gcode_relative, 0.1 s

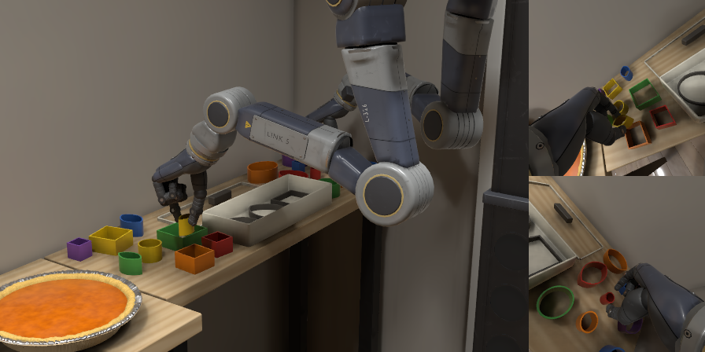R 472 -291 59, 0 0 -100, 95 30 1, 19, tips 15 23 124, 15 71 125, 6 43 75, -10 40 66, -22 39 59. L 410 242 90, 0 0 -100, -100 -4 0, 7, tips 15 -30 124, 16 -60 125, 7 -45 63, -10 -41 57, -22 -41 51. Base. Camera -519 1290 611, 56 -77 -31, -81 -58 -1

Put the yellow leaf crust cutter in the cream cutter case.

T1 G91 G1 X0.0 Y0.0 Z0.0 A0.0 B0.0 C0.0 S19.0
T2 G91 G1 X1.7 Y-12.3 Z0.3 A-0.2 B0.1 C-3.9 S0.0
T2 M100 (little) -0.5 -1.3 -0.6
